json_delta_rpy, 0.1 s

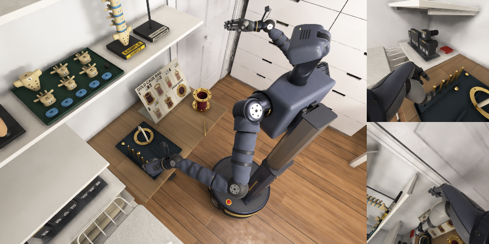R 601 -123 1372, 1 100 -4, 100 -1 -9, 96, tips 15 -12 123, 21 106 124, 4 106 125, -13 107 122, -28 104 102. L 264 668 968, 63 5 -77, 3 -100 -4, 19, tips 15 -23 124, 15 -70 126, 7 -44 74, -10 -40 66, -21 -39 59. Base. Camera -243 752 2058, 48 -30 -82, -53 -85 0

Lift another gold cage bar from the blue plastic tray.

{}
